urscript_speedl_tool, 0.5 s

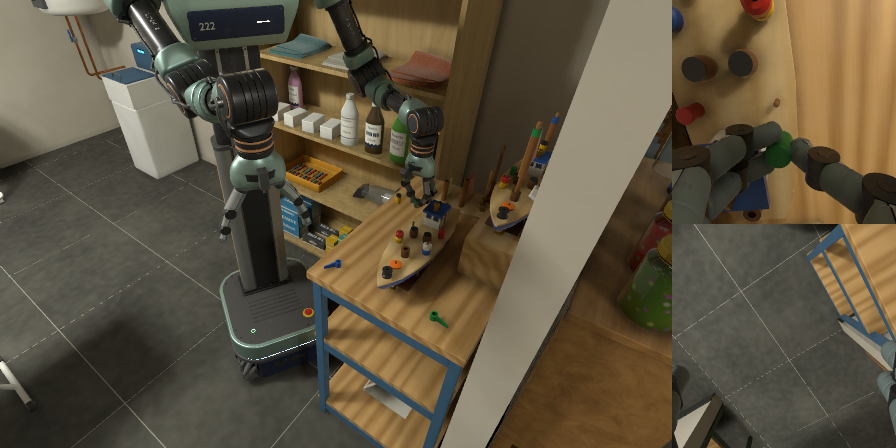R -128 435 552, 0 100 0, 92 0 39, 126, tips 0 -75 146, 12 74 147, -12 74 147. L 228 631 913, 3 100 -3, -68 4 73, 5, tips 0 11 144, 12 -10 146, -12 -13 146. Base. Camera 785, 0 62 79, 100 0 0

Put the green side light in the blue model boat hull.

speedl(in_tool([0.000, 0.000, 0.000, 0.00, 0.00, 0.00]), a=5) # right
rq_move(0) # right
set_thumb([0.000, 0.000, 0.000]) # right
set_index([0.000, 0.000, 0.000]) # right
set_middle([0.000, 0.000, 0.000]) # right
speedl(in_tool([0.022, -0.010, 0.040, 0.00, 0.00, 0.00]), a=5) # left
rq_move(255) # left
set_thumb([0.000, 0.000, 0.000]) # left
set_index([0.000, 0.000, 0.000]) # left
set_middle([0.000, 0.000, 0.000]) # left
set_base([0.000, 0.000, 0.000])
